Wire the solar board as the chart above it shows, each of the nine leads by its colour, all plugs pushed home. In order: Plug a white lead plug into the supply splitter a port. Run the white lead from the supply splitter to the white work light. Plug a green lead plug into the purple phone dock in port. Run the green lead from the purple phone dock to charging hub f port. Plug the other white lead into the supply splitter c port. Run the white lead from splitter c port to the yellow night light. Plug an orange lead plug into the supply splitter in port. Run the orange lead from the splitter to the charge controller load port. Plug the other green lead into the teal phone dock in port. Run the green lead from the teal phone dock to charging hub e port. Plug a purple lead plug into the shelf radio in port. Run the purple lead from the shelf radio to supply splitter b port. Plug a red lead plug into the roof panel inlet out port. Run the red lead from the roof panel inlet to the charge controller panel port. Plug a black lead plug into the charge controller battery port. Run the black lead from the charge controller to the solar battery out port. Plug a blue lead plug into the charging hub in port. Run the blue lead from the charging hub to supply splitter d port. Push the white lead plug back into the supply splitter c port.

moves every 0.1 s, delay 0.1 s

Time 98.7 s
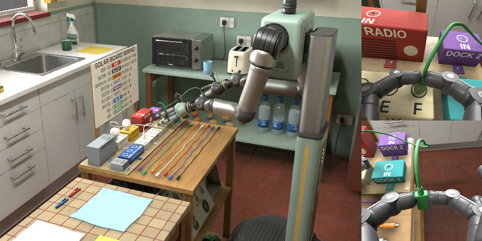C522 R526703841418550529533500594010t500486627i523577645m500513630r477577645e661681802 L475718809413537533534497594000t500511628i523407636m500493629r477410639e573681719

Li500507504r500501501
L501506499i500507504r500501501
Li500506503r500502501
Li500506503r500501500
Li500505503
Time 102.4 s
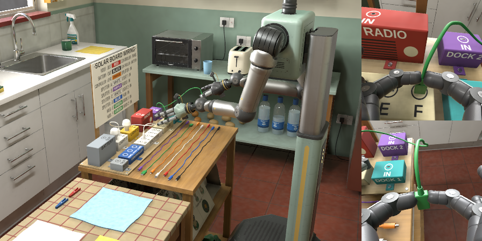C522 R526703841418550529533500594010t500486627i523577645m500513630r477577645e661681802 L474719809413536533534497594001t500511628i523418643m500493629r477412641e573681720

Lt500512503i500487491m500486502r500492494
Lt500509501i500489492m500487502r500494495
Lt500504500m500494501r500498498
Lm500499500r500496497
L505496497
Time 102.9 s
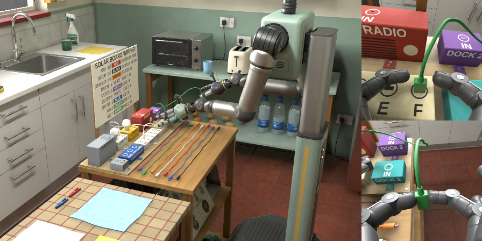C522 R526703841418550529533500594010t500486627i523577645m500513630r477577645e661681802 L474719809413536533534497594027t500522629i523398630m500478631r477400632e574681720

L514489494499500498500t500504500m500497500
L522481491499500496500t500507500m500494500
L525474490498500493500t500508500m500493500
L525468490496500491500e509502493
L522464491496500490500e504500500
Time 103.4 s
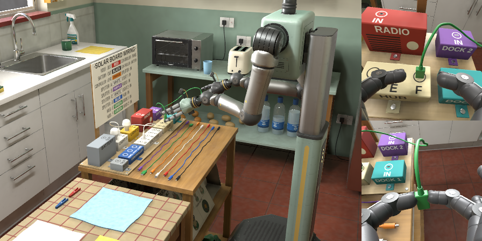C522 R526703840418550529533500594010t500486627i523577645m500513630r477577645e661681802 L484710805416544532534497594038t500528628i523397629m500473631r477399631e579683715

L519464490495502492500r500498498e502500501
L515469486494506495500t500501501e499501491
L511479480492510498500
L508486477491513500500
L506491476490515501500
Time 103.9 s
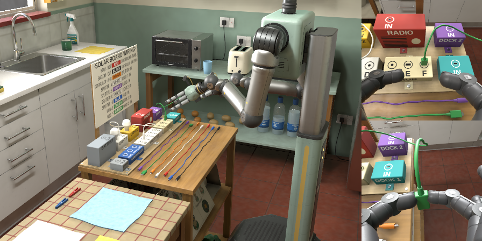C522 R526703841418550529533500594010t500486627i523577645m500513630r477577645e661681802 L493695798425556535545504589042t500531629i523397629m500471631r477399631e580683710

L506494477490515501500r500497497
R498499500499500499500 L505495478489514500500
R492499501496499498500 L505498479488513500500
R485498502492498496500 L504499479488513500500
R477497502489498494500 L505500479487513500500
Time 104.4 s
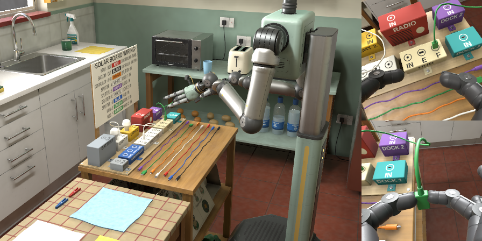C522 R523703841419553526532503595010t500486627i523577645m500513630r477577645e659682802 L496693786435564541567522571042t500531629i523397629m500471631r477399631e577682692

R470496502489499493500 L505500479486513500500
R464496501491501493500 L505500480486512500500
R462496500493502494500 L505501480486511500500
R462497498496502495500e456498514 L504502481486511500500
R461497497499503496500 L505502481485511500500
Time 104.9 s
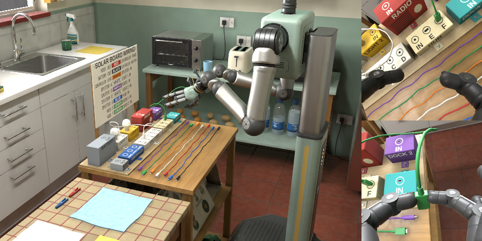C522 R504702841427566516534515593010t500486627i523577645m500513630r477577645e635684806 L498694774444574537580538546042t500531629i523397629m500471631r477399631e579681684

R462499499502503498500 L505502482485509501500
R462500498503503499500 L504502482485509501500
R461500496505503500500 L505504482484509501500
R462501497507502502500 L505504482484508501500
R464503498509502504500 L504504482484508501500
